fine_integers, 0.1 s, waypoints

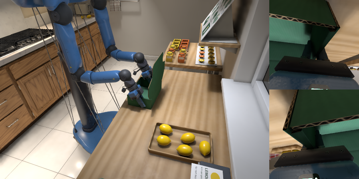R 504 -209 29, 49 -5 -87, 9 100 0, 13. L 518 29 43, 45 2 -89, 8 99 6, 22. Base. Camera 742 -1033 728, -28 78 -56, 95 29 -6
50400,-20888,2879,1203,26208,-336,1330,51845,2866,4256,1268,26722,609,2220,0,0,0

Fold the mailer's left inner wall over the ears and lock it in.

50317,-20833,1949,1128,26126,-286,407,52082,3080,3455,1130,26812,487,0,11,28,6
